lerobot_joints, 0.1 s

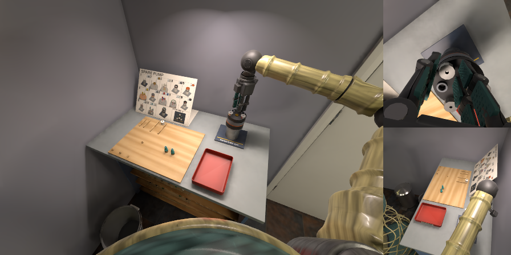R joints 103 66 84 105 -84 -94 125, 706 -415 1077, 0 0 -100, -100 -7 0, 32. Torso joints 670. Base. Head -13 43. Camera 131 -20 1524, 71 -16 -68, -23 -97 0
{"j1.pos": 103.0, "j2.pos": 66.1, "j3.pos": 83.9, "j4.pos": 104.5, "j5.pos": -83.5, "j6.pos": -94.5, "j7.pos": 124.6, "grip.pos": 29, "t1.pos": 670.4, "forward.pos": 0.0, "left.pos": 0.0, "turn_left.pos": 0.0, "pan.pos": -13.0, "tilt.pos": 42.9}

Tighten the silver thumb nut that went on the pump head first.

{"j1.pos": 103.5, "j2.pos": 66.0, "j3.pos": 83.9, "j4.pos": 104.4, "j5.pos": -83.2, "j6.pos": -94.9, "j7.pos": 124.6, "grip.pos": 29, "t1.pos": 670.4, "forward.pos": 0.1, "left.pos": 0.0, "turn_left.pos": 0.0, "pan.pos": -13.0, "tilt.pos": 42.9}
